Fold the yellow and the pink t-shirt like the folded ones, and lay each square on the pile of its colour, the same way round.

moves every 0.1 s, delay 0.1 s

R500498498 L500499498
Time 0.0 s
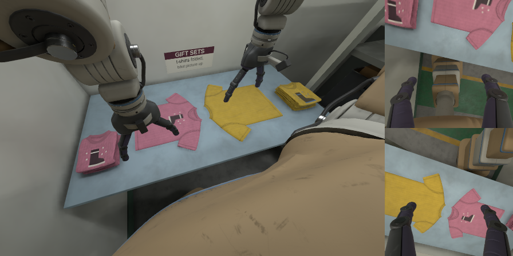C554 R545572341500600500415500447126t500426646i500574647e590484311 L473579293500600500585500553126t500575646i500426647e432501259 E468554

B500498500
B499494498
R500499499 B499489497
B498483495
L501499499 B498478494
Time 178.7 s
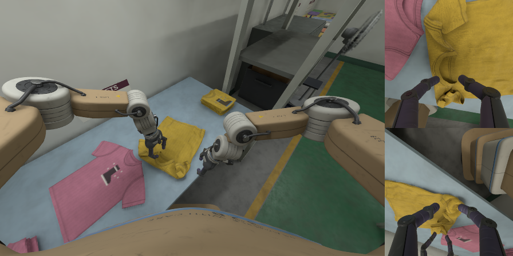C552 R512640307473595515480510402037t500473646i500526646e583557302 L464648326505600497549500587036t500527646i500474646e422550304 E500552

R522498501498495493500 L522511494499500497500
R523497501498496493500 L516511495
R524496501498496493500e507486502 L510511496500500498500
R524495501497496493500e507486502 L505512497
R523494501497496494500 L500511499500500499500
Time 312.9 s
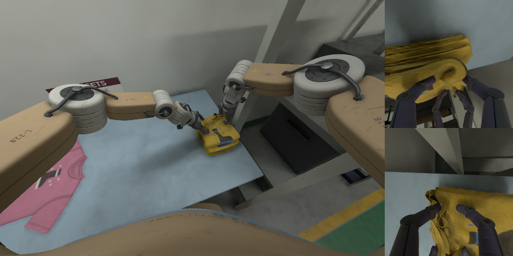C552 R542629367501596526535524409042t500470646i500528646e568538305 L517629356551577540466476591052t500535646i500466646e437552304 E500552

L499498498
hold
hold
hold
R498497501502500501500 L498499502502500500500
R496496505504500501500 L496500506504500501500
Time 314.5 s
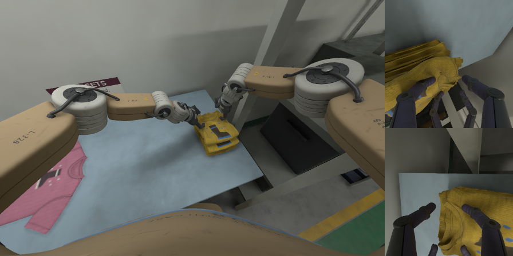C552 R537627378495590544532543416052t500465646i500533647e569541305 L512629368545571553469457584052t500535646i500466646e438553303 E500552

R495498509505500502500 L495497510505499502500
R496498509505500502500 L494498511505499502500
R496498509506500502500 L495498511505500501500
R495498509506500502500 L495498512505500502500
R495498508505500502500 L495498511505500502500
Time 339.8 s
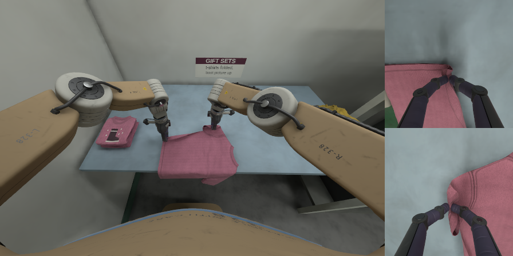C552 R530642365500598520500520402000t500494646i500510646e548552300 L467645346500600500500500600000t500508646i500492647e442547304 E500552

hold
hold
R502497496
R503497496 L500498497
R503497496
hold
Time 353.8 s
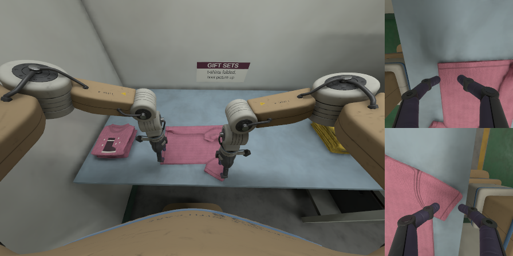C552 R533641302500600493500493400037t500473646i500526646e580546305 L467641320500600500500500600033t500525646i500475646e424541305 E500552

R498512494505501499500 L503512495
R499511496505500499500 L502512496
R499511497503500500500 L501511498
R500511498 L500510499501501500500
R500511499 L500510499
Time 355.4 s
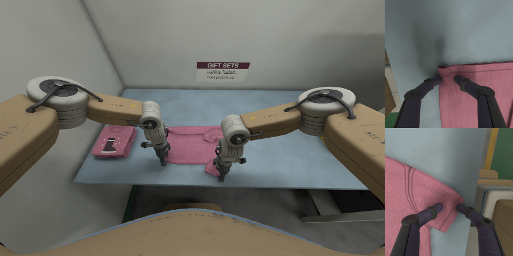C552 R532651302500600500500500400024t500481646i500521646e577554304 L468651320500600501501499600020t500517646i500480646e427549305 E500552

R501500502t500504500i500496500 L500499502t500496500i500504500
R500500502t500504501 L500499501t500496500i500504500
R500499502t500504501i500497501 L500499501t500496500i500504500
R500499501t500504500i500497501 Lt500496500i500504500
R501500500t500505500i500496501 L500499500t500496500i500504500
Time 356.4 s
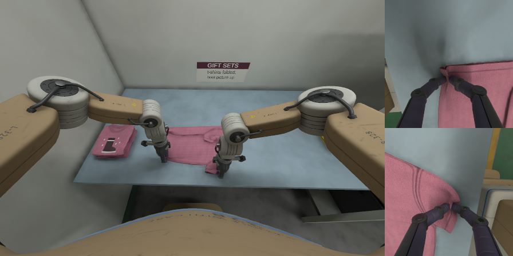C552 R532651304500600501500501400002t500494647i500512647e577553304 L468651321500600501501499600002t500507647i500489648e428548305 E500552

Rt500506497i500493497 Lt500493497i500512495
Rt500516492i500478490 Lt500482491i500525486
Rt500524485i500466480 Lt500474485i500536477
Rt500527483i500462477 Lt500472483i500538474
hold
R501500498
R501497497 L499497497
R501494494 L499494495
R500494490 L500494490
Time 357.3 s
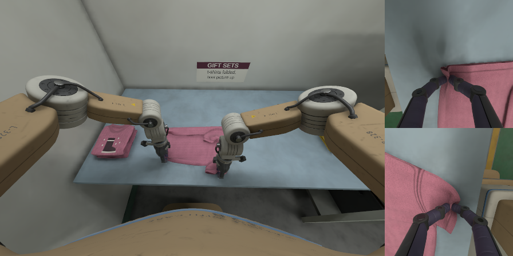C552 R532651303500600501500501400000t500495646i500512647e578553304 L468650321500600501501499600000t500506646i500490647e428548305 E500552

R500496486i500463477 L500496486
R500498482 L500498482
R500499479 L500499478
R500499478 L500499477
R500499479 L500498479
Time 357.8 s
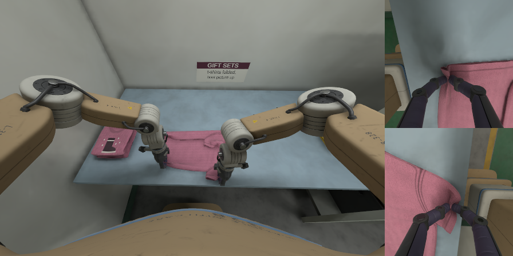C552 R532650294500600501499501400000t500495646i500512647e577554303 L468650311500600501501499600000t500506646i500490647e425548305 E500552

R500498483 L500498483
R500497488 L499498488
R500494495 L499497494498500500500
R500489501 L500496499497500500500
R500483507e501482504 L501494501497500500500
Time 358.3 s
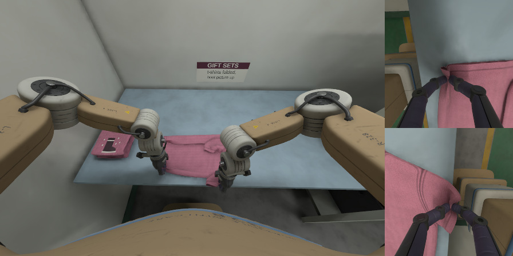C552 R532647290500600501500501400000t500495646i500512647e577554304 L468649307500600499501501600000t500506646i500490647e424548305 E500552

R500478510e500474505 L501492501497500500500
R500477511e500473504 L500492501497500500500
R500479512e502478502 L499493502496500500500
R500481515498500500500e504483501 L500493503496500500500
R500484518e504484501 L500494505495500500500
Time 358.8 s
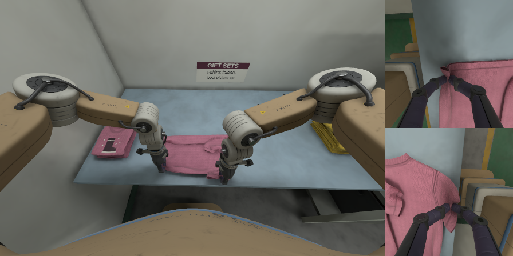C552 R532638296500600500500500400000t500495646i500512647e577544305 L468646308500600493501507600000t500506646i500490648e424547305 E500552

R500486520498500500500e504488500 L500494505495500501500e506495501
R500486522498500500500 L500494506495500500500
R500489523498500500500 L500495507495500500500
R500493523498500500500 L500497506494500500500
R500496523497500500500 L500497506495500500500
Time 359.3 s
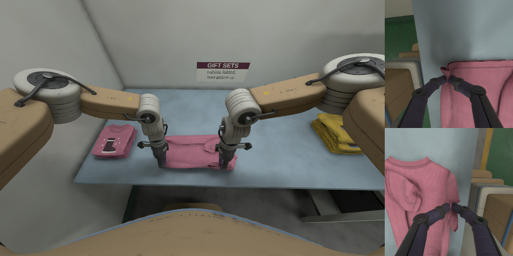C552 R532632307500600496500496400000t500495646i500512647e579537305 L468644311500599483501517599000t500506646i500490648e426544305 E500552

R500500522497500500500 L500499506495500500500
R500503521498500500500 L500500505495500500500
R501504521498500500500 L500500505494500500500
R501506519498500500500 L499501505495500500500
R500507517498500500500 L500502504495500500500
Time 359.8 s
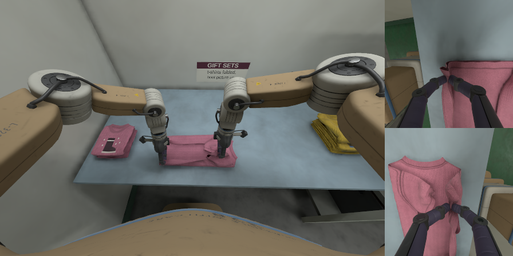C552 R532633319500600490500490400000t500495646i500512647e575537305 L468644314500596473501527596000t500506646i500490648e432545305 E500552

R500508515498500500500 L500502503495500501500
R500509514498500500500 L500502503496500501500
R500511513498500500500 L500503503496500500500
R500513512498500500500 L499504503495500500500
R501515510498500500500 L499505502495500500500
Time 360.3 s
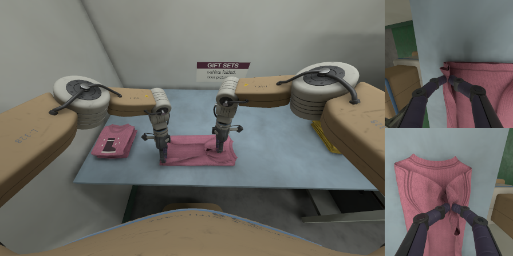C552 R532639327500599485500485401000t500495646i500512647e567542305 L468646317500593464501536593000t500506646i500490648e440548304 E500552

R501515508499500500500 L500504502496500500500
R500509504
L500498499
hold
hold
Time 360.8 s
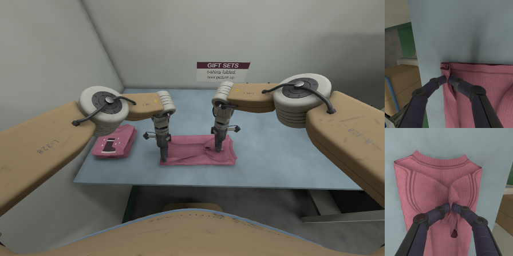C552 R532644331500599484500484401000t500495646i500512647e560547304 L468648318500592460501540592000t500506646i500490648e449553302 E500552

hold
hold
L499499496
R501498496 L499498495
L499498495
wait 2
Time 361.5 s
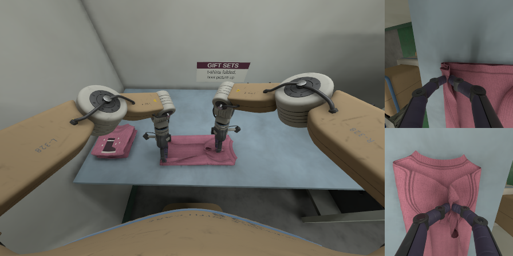C552 R532644330500599484500484401000t500495646i500512647e561547304 L468648317500592460501540592000t500506646i500490648e448552302 E500552

R500498498502500500500 L498499496504500500500
R500498497504500500500t500520487i500469482 L498498495509500500500t500480488i500532480
R500498497506500500500t500500496i500490494 L499496496511500500500t500500496i500510493
R500498497506500500500t500480499i500511499 L500496497511500500500t500518500i500487499
R501498497506500500500t500477500i500518501 L500497497511500500500t500523500i500480499
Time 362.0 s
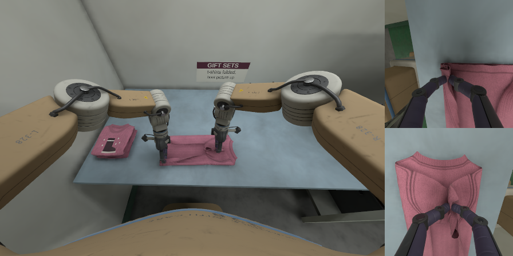C552 R532644330500599489500489401001t500494646i500511646e565546305 L468647317499595469501531595000t500507646i500491647e438550304 E500552

R501498498506500500500t500478501i500521502 L500497497511500499500t500521501i500478501
R500498498506500500500t500491500i500511501 L500497497511500499500t500509500i500488501
R500498498506500500500t500498500 L500497497510500500500
R500498497506500500500 L500497497510500500500t500499500
R500498498506500500500 L500497497511500500500i500501500
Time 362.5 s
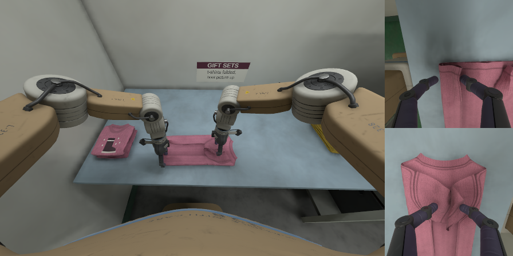C552 R532644330500600501500501400043t500470646i500529646e571544305 L468647316500600491501509600043t500531646i500470647e426547305 E500552

R501498498506500500500 L500497497511500500500i500501500
R501498498506500500500 L500497497511500500500
R500498498506500500500 L500498497510500500500
R500498498506500500500 L500498497510500500500
hold
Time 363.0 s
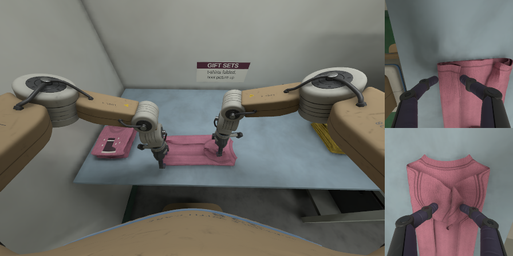C552 R532643330500599511500511401042t500470646i500529646e574544305 L468646316500600509501491600042t500530646i500471647e423547305 E500552

L500499499502500500500
hold
hold
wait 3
R500499499 L500499500
hold
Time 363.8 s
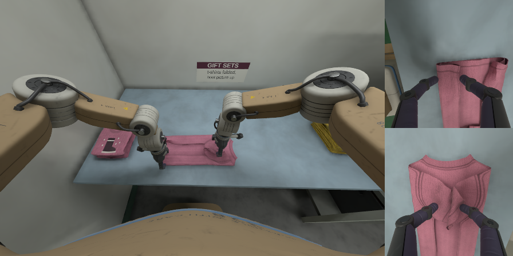C552 R532643330500599514500514401042t500470646i500529646e574544305 L468646316500599514501486599042t500530646i500471647e423547305 E500552

hold
R500498499501500500500
hold
R500497496502500500500 L500494499
R501493490506500500500 L500486499
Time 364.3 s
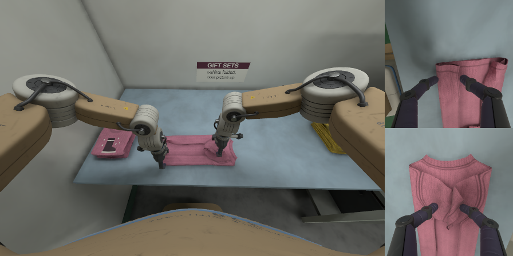C552 R532643330500599515500515401042t500470646i500529646e575544305 L468646316500599514501486599042t500530646i500471647e423547305 E500552

R502492486509500500500 L499480499499500500500
R503494486509500500500 L499478499
R503501488507500500500 L500479499
R503510490 L500482499499500500500
R503512495 L500486499498499500500
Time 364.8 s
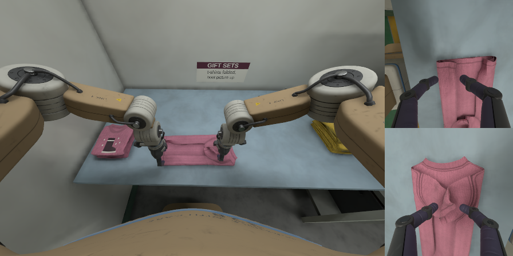C552 R533642325500596527500527404043t500470646i500529646e577544305 L468637317500599513501487599042t500530646i500471647e422541305 E500552

R502506503 L500489499
R501500510 L500492499498499500500
R501497517 L500494499498497500500
R501497521 L500495500499495500500
R500497522 L501496500499495500500
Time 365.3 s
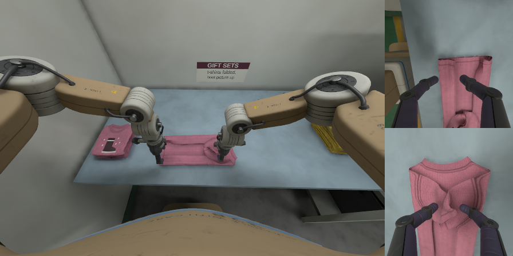C552 R534645328500596528500528404043t500470646i500529647e578546305 L468632317500600510498490599042t500530646i500471647e421538305 E500552

R500497522 L501497499498495500500
R500497521 L500497499498495500500
R500497522 L501497500499495500500
R500497522 L501497500499495500500
R501496523 L502497500498495500500
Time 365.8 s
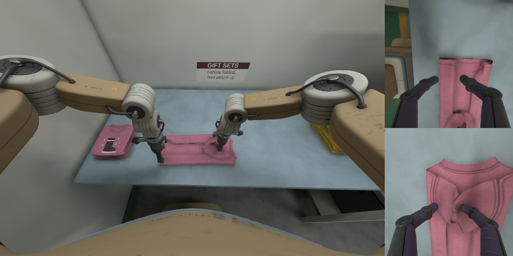C552 R534644340500596527500527404043t500470646i500529647e575545305 L468631317500600508489492599042t500530646i500471647e422538305 E500552

R501496520501500500500 L502497500498495499500
R501496516 L502497500499495499500
R501496512 L502498500499494500500
R501493506 L502498501499495500500
R501489501 L502498501498495500500
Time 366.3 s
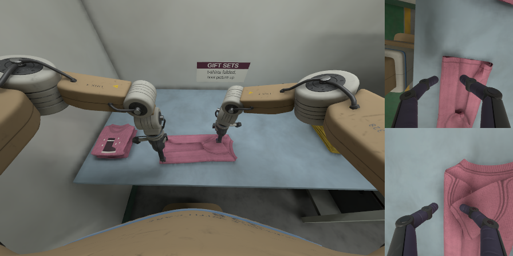C552 R535643351500596528500528404043t500470646i500529647e572546305 L469630317500600505479495598042t500530646i500471647e422538305 E500552

R501483497 L502498501498495500500
R502477496 L503498500499495500500e506497501
R503473492 L503498501499495500500
R504470489 L503498501499495499500e505494501
R503474490 L503498501499495499500
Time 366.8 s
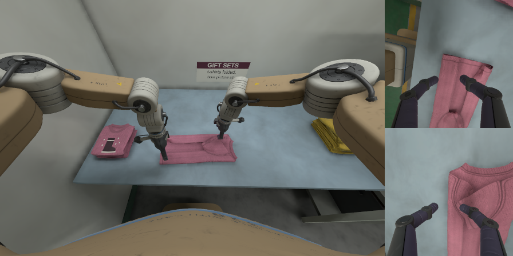C552 R535632349500596528500528404043t500470646i500529647e577537305 L470630319500600501469499595042t500530646i500471647e425536305 E500552

R501486494
hold
hold
hold
B500499504
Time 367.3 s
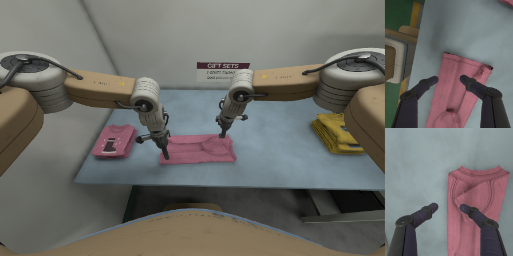C552 R536628348500596528500528404043t500470646i500529647e578535305 L471631319500600500466500594042t500530646i500471647e425537305 E500552

B500495515
B500490530
B501486545
B502483557
B502480566
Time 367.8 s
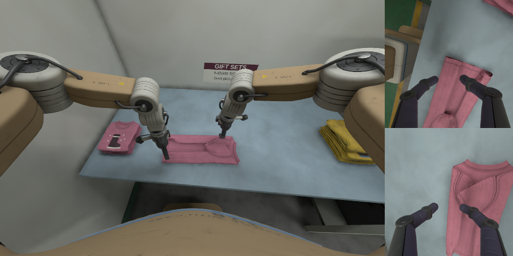C552 R536628348500596528500528404043t500470646i500529647e578535305 L471630319500600501466500594042t500530646i500471647e425537306 E500552

B502478571
B502478570
B502479566
B502481560
B502485547
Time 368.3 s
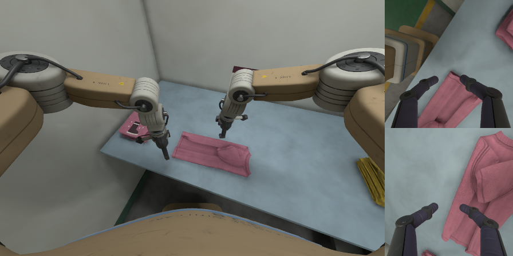C552 R536628348500596528500528404043t500470646i500529647e577535307 L471630319500600501466500594042t500530646i500471647e424537304 E500552

B501490532
B500495517
L499499498 B500497509
B499496516
B498492531
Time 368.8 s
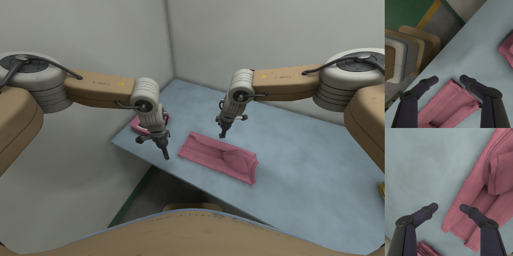C552 R536628348500596528500528404043t500470646i500529647e577535306 L471631319500600501466500594042t500530646i500471647e425537305 E500552

B497488547
B496485558
B496483567
B496481572
B496481573
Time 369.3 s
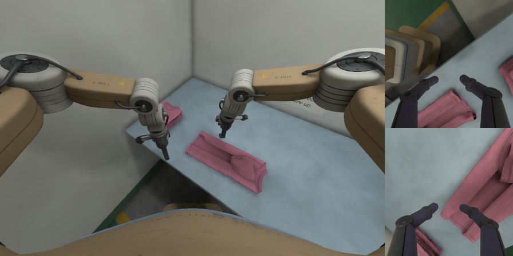C552 R536628348500596528500528404043t500470646i500529647e577535305 L471631319500600501466500594042t500530646i500471647e425537305 E500552

B496481572
B496483564
B496486554
B497489543
B498493528
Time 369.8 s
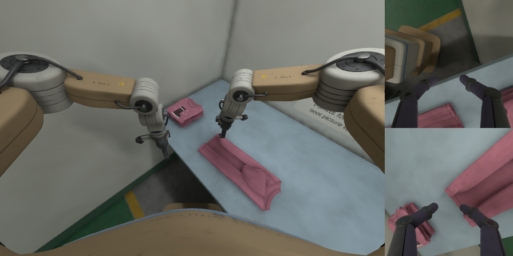C552 R536628348500596528500528404043t500470646i500529647e577535305 L471631319500600501466500594042t500530646i500471647e425537305 E500552

B499497513
hold
hold
hold
hold
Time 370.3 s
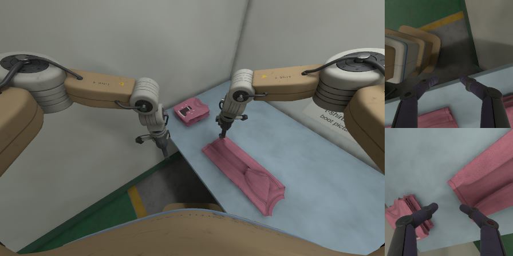C552 R536628348500596528500528404043t500470646i500529647e577535305 L471631319500600501466500594042t500530646i500471647e425537305 E500552

R504499499499496500500t500502500i500497500 L516499502502498497500t500498500i500503499
R507500499497493500500t500508498i500488497 L532499505503497494500t500494499i500510498
R510501499496491499500t500503499i500495499 L538500506504496493500t500498499i500504499
R509502499496491499500t500509498i500487497 L537500506505496492500t500493498i500510497
R508502499496491500500t500497502i500504502 L534501506505496492500t500501501i500496501
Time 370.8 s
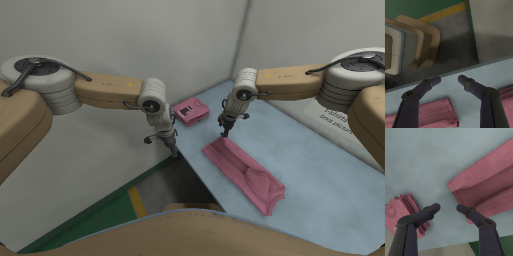C552 R538629348499597524508524403030t500476645i500522645e579535305 L482631321507600504462499593032t500526645i500477645e430538306 E500552

R507502499496491500500i500506502 L532501505504496492500
R507503499496491499500 L531502504504496492500
R506503499496491499500 L529502504505496492500
R506503498496491499500 L527503504505496492500
R506504499497491499500 L525503504504496492500
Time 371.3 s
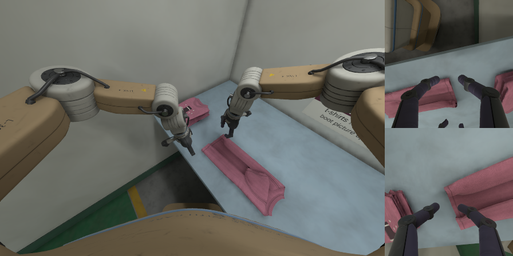C552 R542631348496599516527516405037t500473646i500526647e581536305 L501633325521597514455497589036t500527646i500474646e438544305 E500552

R505504499497491500500 L523503503504496492500
R504504499496491500500 L522503503505496492500
R504504499496491499500 L519504503505496492500
R503505499496491499500 L517505502504496492500
R503505499496492499500 L514505501504496492500e501510498
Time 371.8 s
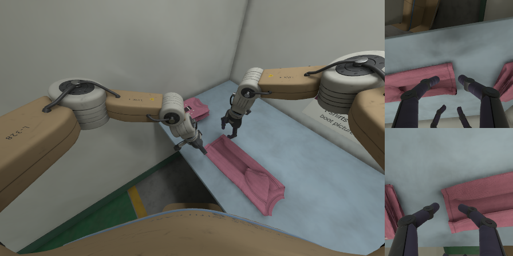C552 R545634348495599509541510409037t500473647i500526647e579537305 L512635328532592522448497586036t500527646i500474646e440549304 E500552

R503505499496492499500 L512505501505496492500
R503505499497491499500 L510505501505496492500
R501505499497491500500 L507506500504496492500
R501506499496491500500 L504506499504496492500
R500506498496492499500 L502506499504496493500
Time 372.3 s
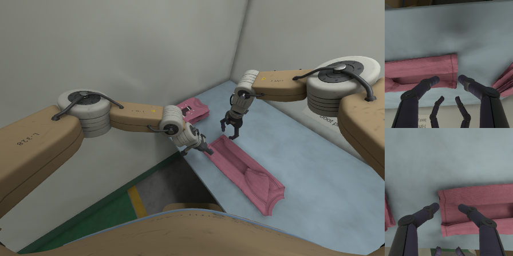C552 R546638348495600500556503417037t500473647i500526647e573540305 L519639329543584532441499581036t500527646i500474646e438557303 E500552

R499506498498495499500 L500507499503497496500
R500507498 L500508498
R501508498 L500510499
R501509498 L500512499
R500509498e494515497 L499512499
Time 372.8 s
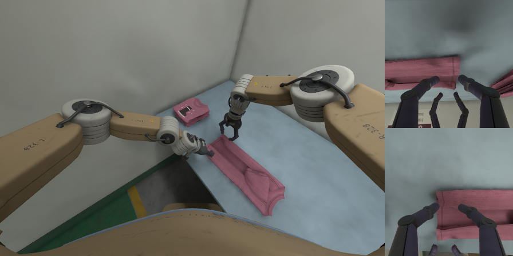C552 R547643348496600497561500421037t500473647i500526647e569544305 L520643329546581536438500579036t500527646i500474646e437561301 E500552

R499508498e492516498 L499511499
R500504498 L500507498
hold
hold
L499498499
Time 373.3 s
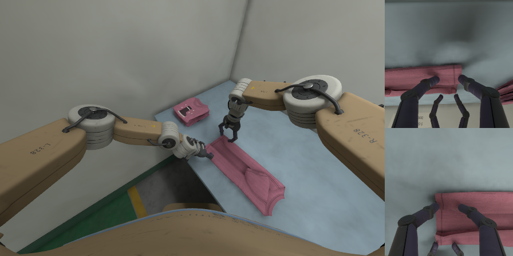C552 R547646348496600497561500421037t500473647i500526647e568548305 L520648329546581536439500579036t500527646i500474646e438564300 E500552

R500500498 L499499499
R499505498 L501503500
R499509498 L503507499
R499512498 L503509499
R499511499 L502508499
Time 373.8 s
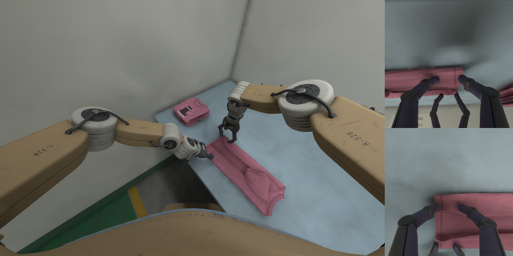C552 R546650348496600497561500421037t500473647i500526647e565552304 L521651329546581536438500579036t500527646i500474646e439566299 E500552

R499507498 L501505499
hold
L500501499
Rt500500499
Li500499501
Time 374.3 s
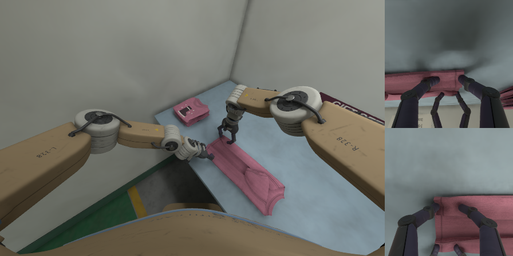C552 R546652349496600497561500421037t500473646i500527646e563554303 L522652330546581537438500579036t500527646i500474646e440567299 E500552

Rt500505500i500495500 Lt500495500i500504501
R502500496t500504500 L500501497
R503500494t500504500 L502501496t500495500i500505500
R503500494t500504500i500496500 L502501495t500495500i500505500
R503500494i500496500 L502501495t500495500i500505500
R503500494t500504501i500497501 L502501495t500495500i500504500
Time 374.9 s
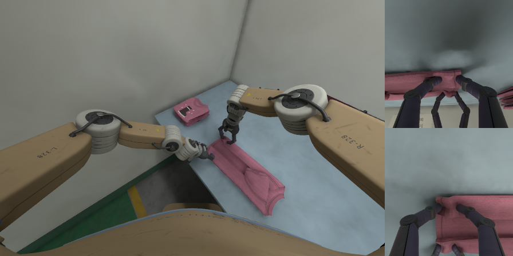C552 R547652347496600497561500421025t500479646i500521646e566553304 L522652329546581537438500579023t500520646i500480646e441567299 E500552

R503500494t500504500i500497501 L501501495t500495500i500504500
R502500495t500505500i500497501 L501501496t500495500i500504500
R502500495t500505500i500497501 L501501496t500495500i500504501
R502500495t500505500i500497501 L501501496t500495500
Rt500505500i500497501 Lt500495500i500504500
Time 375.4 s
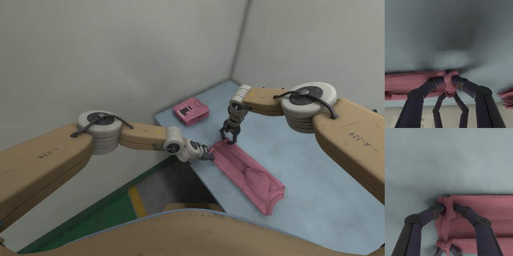C552 R548652346496600497561500421015t500484646i500515646e569552304 L523652327546581537438499579011t500514646i500486646e441567299 E500552

Rt500506500i500496501 Lt500497500i500505500
R501501496t500506499i500496500 Lt500500499
Rt500502499i500495500 Li500505500
R501501497t500511495i500486494 L500502498t500492497i500508497
Rt500520490i500474486 Lt500482493i500521490
